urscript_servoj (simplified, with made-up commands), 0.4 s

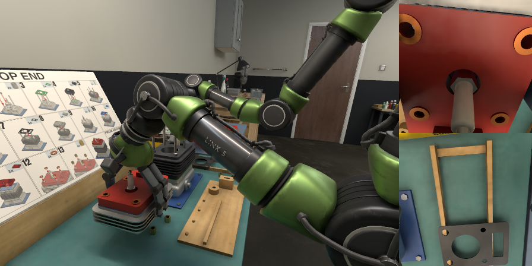R joints 12 23 85 43 -106 81, 629 -260 85, 21 1 -98, 9 -100 1, 126, tips 0 -80 143, 12 79 144, -12 79 144. L joints -12 2 115 -10 -78 -165, 518 150 85, -1 0 -100, 100 7 -1, 105, tips 0 59 145, 12 -63 147, -12 -63 147. Torso joints 624. Base. Camera 252 468 354, 35 -90 -27, -93 -37 4
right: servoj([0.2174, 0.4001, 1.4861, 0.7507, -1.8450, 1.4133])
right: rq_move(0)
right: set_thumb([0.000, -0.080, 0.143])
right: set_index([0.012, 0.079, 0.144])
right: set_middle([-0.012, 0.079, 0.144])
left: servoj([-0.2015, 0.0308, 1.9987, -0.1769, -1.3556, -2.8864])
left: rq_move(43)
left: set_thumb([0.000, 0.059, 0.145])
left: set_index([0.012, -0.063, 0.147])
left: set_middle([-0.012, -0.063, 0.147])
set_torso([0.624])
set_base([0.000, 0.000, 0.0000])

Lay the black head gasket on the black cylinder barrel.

right: servoj([0.2973, 0.1950, 1.7451, 0.7623, -1.9640, 1.4650])
right: set_thumb([0.000, -0.081, 0.143])
left: servoj([-0.2019, 0.0344, 2.0045, -0.1771, -1.3647, -2.8877])
left: rq_move(72)
left: set_thumb([0.000, 0.010, 0.139])
left: set_index([0.012, -0.021, 0.145])
left: set_middle([-0.012, -0.021, 0.145])
set_base([0.000, 0.000, -0.0002])
